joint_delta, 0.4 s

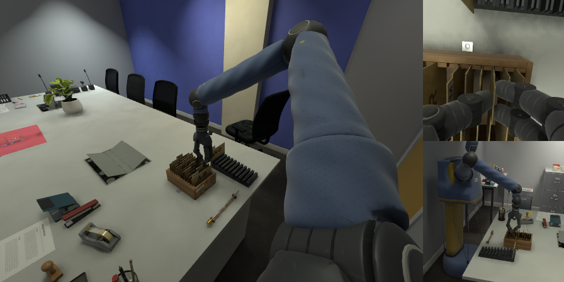R joints -45 127 21 101 -57 22 -58, 698 -569 905, -5 3 -100, -99 -11 5, 0, tips 0 -11 177, 15 10 178, -15 9 179. Torso joints 650. Base. Head -44 31. Camera 121 -71 1489, 61 -60 -52, -70 -72 0

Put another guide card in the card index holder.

R530503496480469524478515t500488499i500512500m500513499 T499 B500500500 E500500
